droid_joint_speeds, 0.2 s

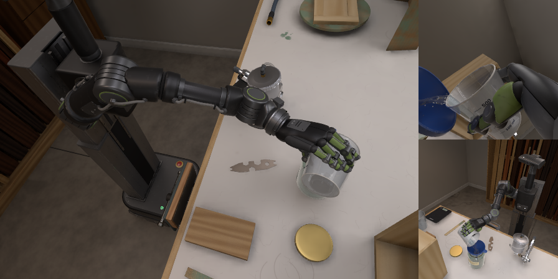R joints 134 2 15 66 63 37 -78, 748 -170 1143, 60 -39 -70, 72 -13 68, 83, tips 15 -5 112, 25 100 110, 6 93 114, -12 94 113, -28 90 94. Torso joints 762. Camera 635 -498 1678, -25 50 -83, 95 29 -12

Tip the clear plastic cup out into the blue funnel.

[-0.08, -0.19, -0.07, -0.12, 0.04, 0.11, -0.34, 0.17, 0.000, 0.000, 0.000, 0.000, 0.000, 0.000, 0.000, 0.000, 0.000, 0.000, 0.000, 0.000, 0.000, 0.000, 0.000, 0.000]
